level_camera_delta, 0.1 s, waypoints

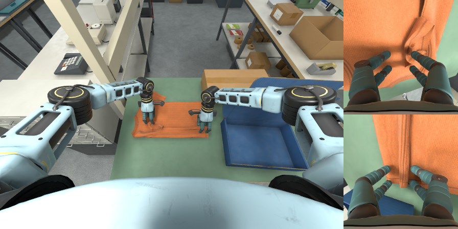R 177 663 292, 0 95 -31, -1 31 95, 40, tips 19 -28 131, 19 28 131, -19 28 131, -19 -28 131. L -130 660 348, 0 95 -31, -1 -31 -95, 40, tips 18 28 131, 19 -28 131, -19 -28 131, -19 28 131. Base. Head 0 60. Camera 690, 0 87 50, 100 0 0

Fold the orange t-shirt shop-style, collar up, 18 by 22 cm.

R500500501499501500501t500499500i500501500m500500500r500499500 L500500501498500500501t500500500i500499500m500500500r500500500 B500500500 E499500
